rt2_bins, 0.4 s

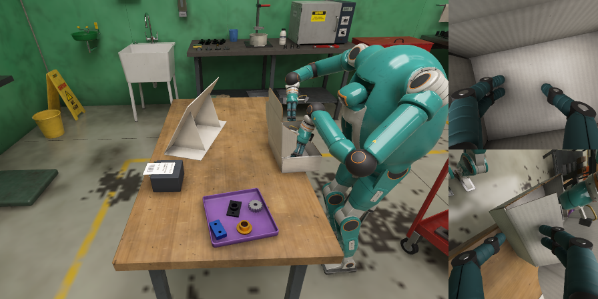R 356 -108 903, 9 69 -72, 30 67 68, 57, tips 0 -38 146, 12 34 146, -12 37 147. L 387 67 822, 30 -1 -95, -18 -98 -5, 60, tips 0 39 145, 12 -38 147, -12 -38 147. Base. Camera 710 1049 1495, -1 -84 -54, -100 2 -2

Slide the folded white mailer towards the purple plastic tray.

0 136 144 126 77 118 155 133 128 128 128 128 130 128 128 128 128 128 128 128 128 128 128 124 128 128 128 128 128 128 128 128 128 128 128 128
